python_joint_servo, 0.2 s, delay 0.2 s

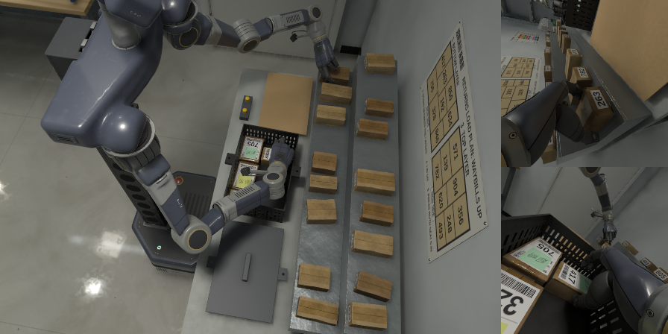R joints 33 38 -88 72 102 -43 -79, 424 79 67, 2 43 -90, 4 90 43, 64, tips 15 7 124, 24 86 126, 6 86 125, -10 41 65, -22 40 59. L joints 48 58 -14 21 65 -84 -155, 587 479 106, 64 0 -77, 0 100 0, 82, tips 15 2 124, 24 -95 126, 6 -95 125, -10 -40 66, -22 -39 60. Torso joints 653. Base. Camera 448 -649 1312, -8 47 -88, 98 18 0
right.servo_j([0.582, 0.664, -1.532, 1.262, 1.777, -0.757, -1.376])
right.gripper.move(0.064)
right.move_thumb(0.015, 0.007, 0.124)
right.move_index(0.024, 0.086, 0.126)
right.move_middle(0.006, 0.086, 0.125)
right.move_ring(-0.010, 0.041, 0.065)
right.move_little(-0.022, 0.040, 0.059)
left.servo_j([0.832, 1.009, -0.247, 0.366, 1.136, -1.473, -2.703])
left.gripper.move(0.082)
left.move_thumb(0.015, 0.002, 0.124)
left.move_index(0.024, -0.095, 0.126)
left.move_middle(0.006, -0.095, 0.125)
left.move_ring(-0.010, -0.040, 0.066)
left.move_little(-0.022, -0.039, 0.060)
torso.move(0.653)
base.move(0.000, 0.000, 0.000)

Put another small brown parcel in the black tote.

right.servo_j([0.585, 0.662, -1.532, 1.264, 1.776, -0.758, -1.377])
right.gripper.move(0.045)
right.move_thumb(0.015, 0.020, 0.124)
right.move_index(0.024, 0.075, 0.126)
right.move_middle(0.006, 0.074, 0.125)
right.move_ring(-0.010, 0.040, 0.066)
left.servo_j([0.833, 1.008, -0.247, 0.367, 1.136, -1.473, -2.702])
left.gripper.move(0.065)
left.move_thumb(0.015, -0.010, 0.124)
left.move_index(0.024, -0.085, 0.125)
left.move_middle(0.006, -0.083, 0.125)
left.move_little(-0.021, -0.039, 0.060)
